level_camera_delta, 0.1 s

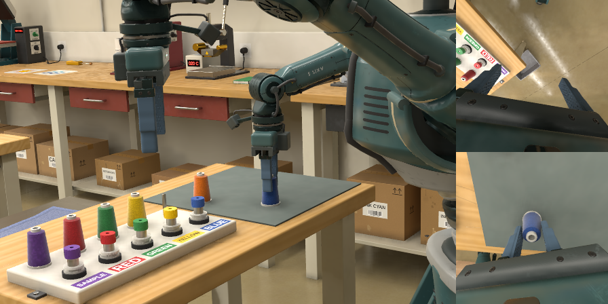R 70 432 1583, 0 100 -1, 31 1 95, 34. L -111 199 1013, 0 100 0, 0 0 -100, 110. Base. Camera 479, -1 22 98, 100 5 0

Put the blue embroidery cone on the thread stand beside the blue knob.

R500493500500500500493 L500500500
